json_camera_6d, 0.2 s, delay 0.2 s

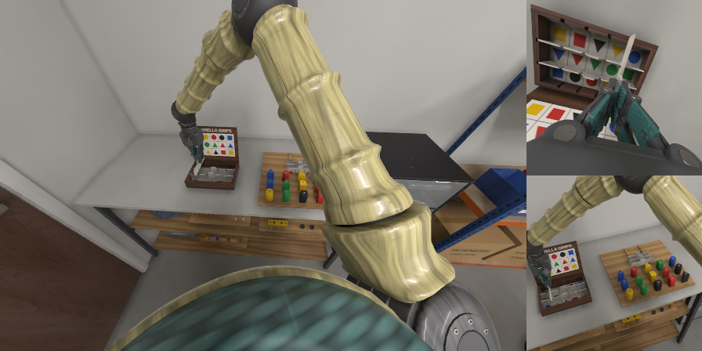R -307 -87 843, 0 70 71, -100 -6 6, 3. Base. Head -24 46. Camera 661, 0 -70 -72
{"arm": {"position": [-0.307, -0.087, 0.843], "rotation": [-0.083, 0.711, -0.698, -0.997, -0.057, 0.061], "gripper": 0.003}, "base": [0.000, 0.000, 0.000], "head": [-0.418, 0.799]}

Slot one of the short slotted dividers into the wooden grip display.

{"arm": {"position": [-0.314, -0.078, 0.854], "rotation": [-0.072, 0.715, -0.695, -0.997, -0.050, 0.051], "gripper": 0.000}, "base": [0.000, 0.000, 0.000], "head": [-0.418, 0.799]}
